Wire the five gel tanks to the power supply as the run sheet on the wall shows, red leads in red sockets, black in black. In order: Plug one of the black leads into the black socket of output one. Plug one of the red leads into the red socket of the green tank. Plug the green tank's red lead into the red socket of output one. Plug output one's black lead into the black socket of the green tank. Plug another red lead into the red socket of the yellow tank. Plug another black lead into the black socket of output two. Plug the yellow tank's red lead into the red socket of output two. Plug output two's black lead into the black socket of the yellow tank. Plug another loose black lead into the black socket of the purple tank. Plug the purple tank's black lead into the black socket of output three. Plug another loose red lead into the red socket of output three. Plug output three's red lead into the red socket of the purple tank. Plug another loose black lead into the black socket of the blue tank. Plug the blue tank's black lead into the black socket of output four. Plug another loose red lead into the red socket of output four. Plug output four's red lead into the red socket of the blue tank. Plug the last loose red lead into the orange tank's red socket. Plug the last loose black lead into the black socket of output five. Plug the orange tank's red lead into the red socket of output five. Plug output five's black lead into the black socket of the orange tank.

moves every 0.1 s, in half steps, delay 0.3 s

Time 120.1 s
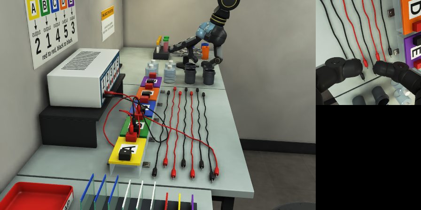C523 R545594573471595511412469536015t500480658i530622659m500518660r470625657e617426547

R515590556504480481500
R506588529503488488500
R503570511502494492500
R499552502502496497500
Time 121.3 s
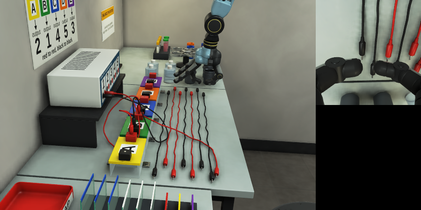C523 R553624598492599511401491507015t500480658i530622659m500518660r470625657e599449570

R506550490
R501536494
R501518498
hold
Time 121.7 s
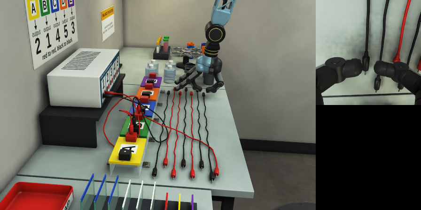C523 R555636594492599511401492507015t500480658i530622659m500518660r470625657e589457568

R500502500
hold
Rt500500501i500503497m500499500
R499504502t500503500m500495500
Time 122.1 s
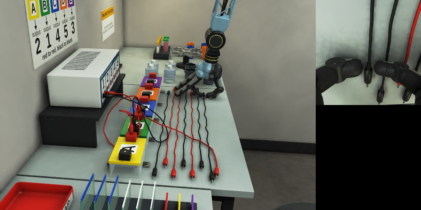C523 R555639594492599511401492507015t500480657i530622659m500518660r470625657e587459567

R500504504
Rt500504501m500495500
Rm500495500
Rt500502501m500495500
Rt500500501m500501500
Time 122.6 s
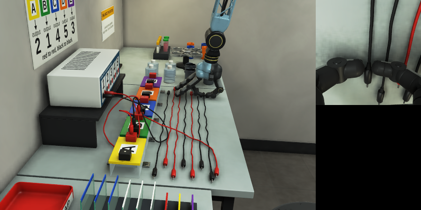C523 R555639594493599511401492507008t500483657i530621660m500514660r470625657e587459567

Rt500505497i500502498m500490494r500498502
Rt500512493i500498501m500480486r500495505
Rt500517489i500495504m500473480r500491508
Rt500516491i500494505m500476484r500491507
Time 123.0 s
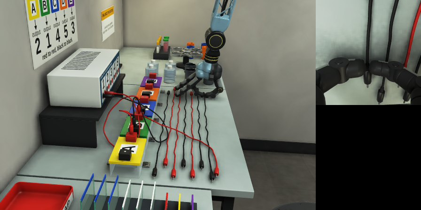C523 R555639595493599511401492507003t500485657i530621660m500511659r470625657e587459568

Rt500514492i500507494m500478486r500506494
Ri500507495m500478485
R500502500r500512489
Ri500506494r500506495
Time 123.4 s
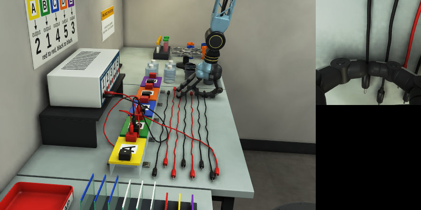C523 R555639595492599511401491507000t500487656i530614666m500508658r470616664e587460568

Ri500507494r500502499
hold
Rr500498502
hold
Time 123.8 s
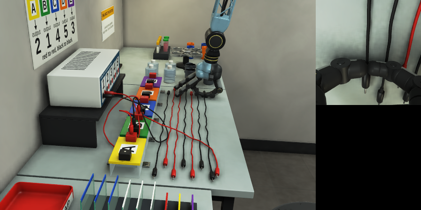C523 R555639595492599511401492507000t500487656i530621660m500508659r470629653e587459568

hold
hold
R497480493500498500500
R494452487498496499500
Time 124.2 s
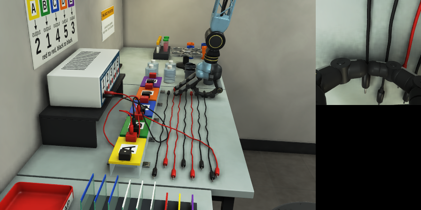C523 R555639595492599511401492507000t500487656i530626656m500508659r470626656e587459568

R489422475497488498500
R485402463496480495500
R485396451499472490500
R482400440499466486500
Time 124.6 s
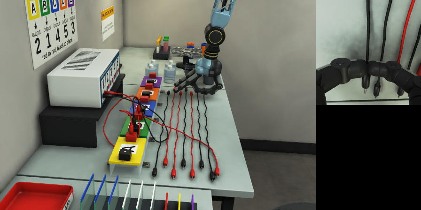C523 R554632592493599510400492505000t500487656i530626656m500508659r470626656e591456567

R477412430496462484500
R467424426491458483500
R451436423485456486500
R432446419479456492500e514512539
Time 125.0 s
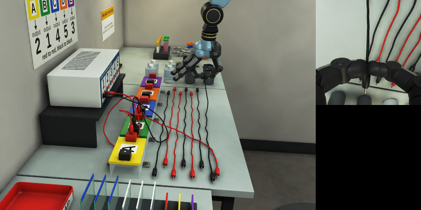C523 R551611581498600508402499483000t500487656i530626656m500508659r470626656e604441562

R413456419471456501500
R399466423464456509500
R388474426460458516500
R386480426462458521500
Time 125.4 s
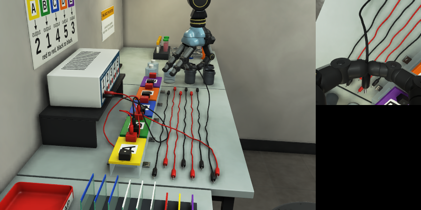C523 R539598564504600498413503451000t500487656i530626656m500508659r470626656e610438564

R388486430463458527500
R391490429466456529500e469596575
R392498428468454530500e450586540
R392504420470454534500e433574506
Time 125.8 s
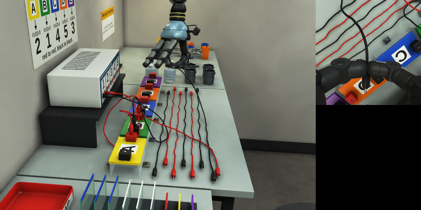C523 R513592545496595469437474427000t500487656i530626656m500508659r470626656e606455584

R396516416473456533500e428580499
R408532421477460530500e430598507
R422546432483468525500e435598503
R439554442489478519500e445588497
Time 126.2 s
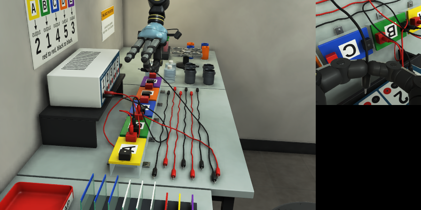C523 R490592528491585448473448419000t500487656i530626656m500508659r470626656e592473587

R457554455492488514500e460572497
R474548473495494509500e473552498
R487532487e486532501
R495514492e495514501
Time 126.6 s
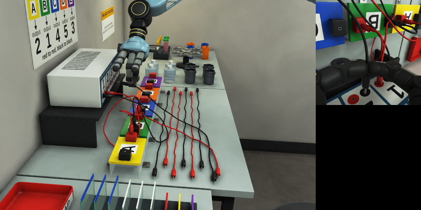C523 R477601516491579439495439421000t500487656i530626656m500508659r470626656e582488587

Re502500501
hold
R500500500
R497498501
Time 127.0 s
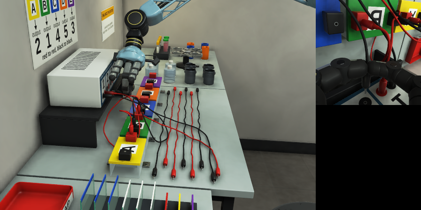C523 R475607514490578438498437422000t500487656i530626656m500508659r470626656e578495587

R495496504
R494494506
R492492505
R492492505
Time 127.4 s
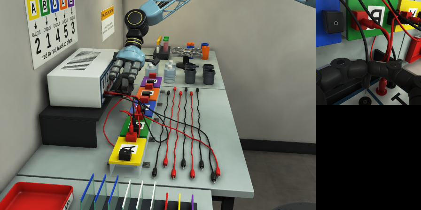C523 R474606514490578438498437422000t500487656i530626656m500508659r470626656e578495587

R493494503
R492498502
R489502498
R490504497
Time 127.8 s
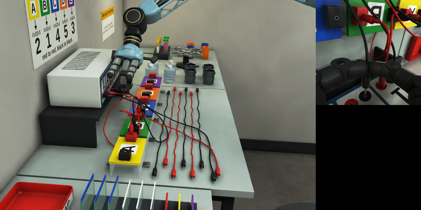C523 R473605515490578438498437422000t500487656i530626656m500508659r470626656e578495586

R492504498
R494502499
R494502499
R496498502
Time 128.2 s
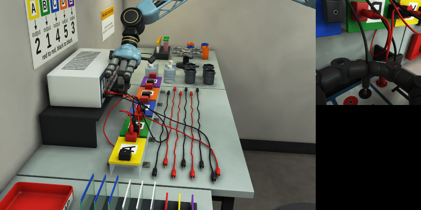C523 R471605515490578438498437422000t500487656i530626656m500508659r470626656e576497585

R497492505
R498488508
R498488508
R497488510
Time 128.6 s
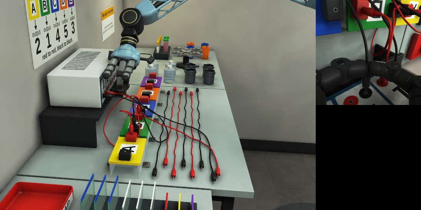C523 R470605515490578438497437422000t500487656i530626656m500508659r470626656e576497585

R497488510
R494490510501500503500
R492492509
R488494504
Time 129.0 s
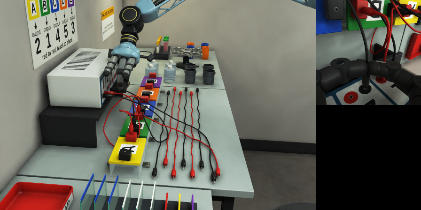C523 R470604516491578438497437422000t500486657i530626656m500508659r470626656e576497585

R486496503
R485498502
R482498503
R482496503
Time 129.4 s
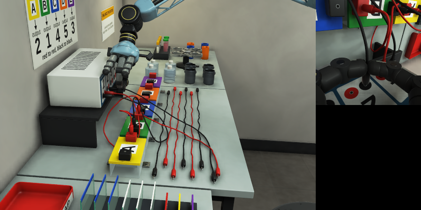C523 R469603517491578438498437422000t500486657i530626656m500508660r470626656e576497585

hold
R491496504
R491496504
Rt500510495i500499501m500481487r500499501
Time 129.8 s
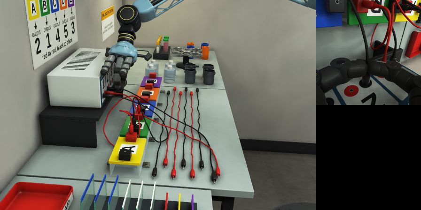C523 R467603516490578438498437422000t500486657i530626656m500508660r470626656e575498584

Rt500498501m500506501
R493498503t500493501m500511501
R496498502t500491501m500514500
R497500501t500491500m500509500
R501500498t500495500m500502500
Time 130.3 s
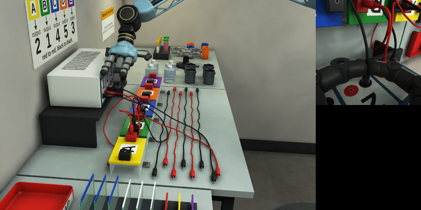C523 R467603517490578438498437422000t500486658i530625656m500509660r470625657e575498584

R504500498t500500499
Rt500502500m500498500
R502498501
R501494505
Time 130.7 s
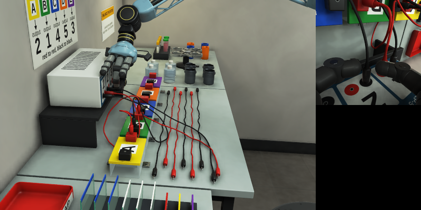C523 R467603517490578438498437422019t500478658i530625656m500520660r470625657e575497584

R502488508
R510478511500498500500
R521464508502496504500
R542446497508488510500
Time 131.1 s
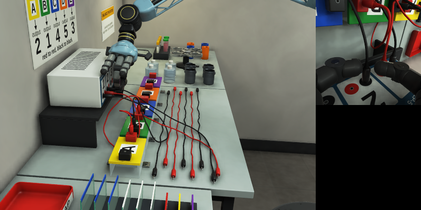C523 R467602518489578438498437422016t500480658i530625656m500518660r470625657e576496585

R566432484514480515500
R584436462522470518500
R595448440526464518500
R596466422530460516500
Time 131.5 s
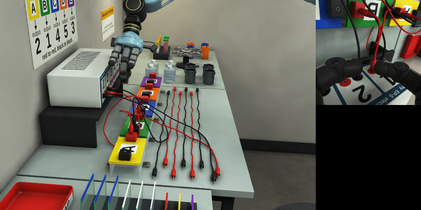C523 R474593518489580440506441420015t500480658i530625656m500518660r470625657e581489586

R593480416533460515500
R589488411532460517500
R586494407528460515500
R584502408526458516500
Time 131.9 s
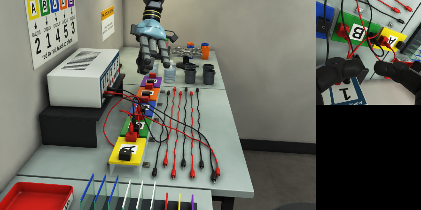C523 R494584505491589455536461415015t500480658i530625656m500518660r470625657e590466579

R579508408523458516500
R579512408521458515500
R579518408518458516500
R578526409515454514500
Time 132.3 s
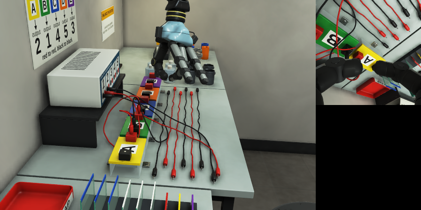C523 R513584485490595472564485425015t500480658i530625656m500518660r470625657e594448560

R576536413514454511500e486488423
R572548420515454509500e466512444
R569562425516454508500e445538467
R560576436513460506500e432554466
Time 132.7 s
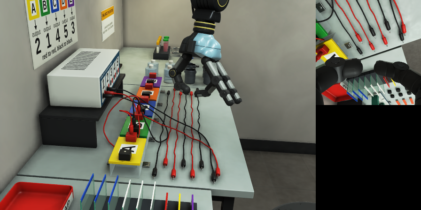C523 R530589466487597481586502450015t500480658i530625657m500518660r470625657e595439540

R546586451511468504500e435552445
R533590461511474502500e443548428
R522588476506484501500e452548433
R511578490503492502500
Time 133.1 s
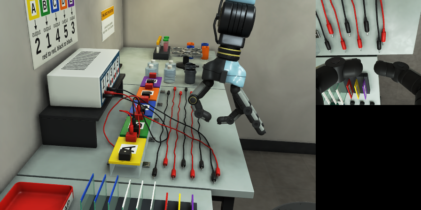C523 R544603451486598487597511480015t500480658i530625657m500518660r470625657e584445530

R504558498502496501500
R501538498
R499518502500498500500
hold
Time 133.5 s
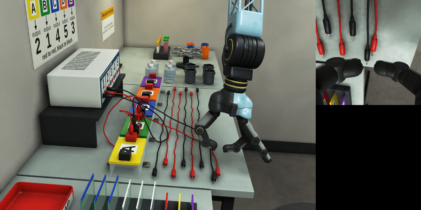C523 R548623446487599490599513492015t500480658i530625657m500518660r470625657e572457515

hold
hold
R502514508500504500500
R504530516500506500500
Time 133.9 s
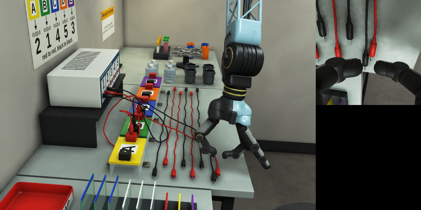C523 R548625446487599490599512493015t500480658i530625657m500518660r470625657e570459514

R505544519500506500500
R504550516500506500500
R503544511
R501532505
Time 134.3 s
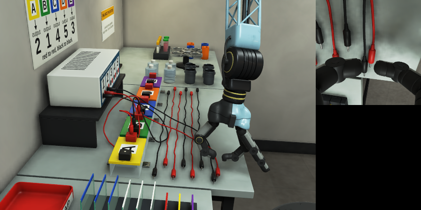C523 R548629448487599491599512490015t500480658i530625657m500518660r470625657e569460513

R505516503
R510504499
R517498499e498502503
R524498498e498502503
